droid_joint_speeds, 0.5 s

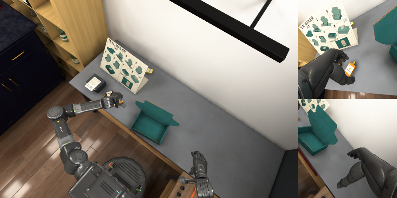R joints 59 75 -31 127 83 -77 24, 396 -274 335, 10 5 -99, 90 42 11, 96, tips 15 -12 123, 21 104 125, 4 106 125, -13 107 122, -28 104 103. L joints 49 69 -56 110 46 -69 66, 472 368 124, -2 -8 -100, -93 -37 5, 64, tips 15 -7 124, 21 -86 125, 4 -86 125, -12 -87 121, -27 -88 110. Torso joints 333. Base. Camera 147 -43 1374, 36 18 -91, 61 -79 8

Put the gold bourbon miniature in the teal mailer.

[0.01, -0.01, 0.00, 0.00, 0.00, -0.01, 0.01, 0.00, 0.000, 0.000, 0.000, 0.000, 0.000, 0.000, 0.000, 0.000, 0.000, 0.000, 0.000, 0.000, 0.000, 0.000, 0.000, -0.02, -0.27, -0.01, -0.26, -0.38, -0.51, 0.66, 0.33, 0.000, 0.000, 0.000, 0.000, 0.000, 0.000, 0.000, 0.000, 0.000, 0.000, 0.000, 0.000, 0.000, 0.000, 0.000, 0.000, 0.000, 0.000, 0.000]
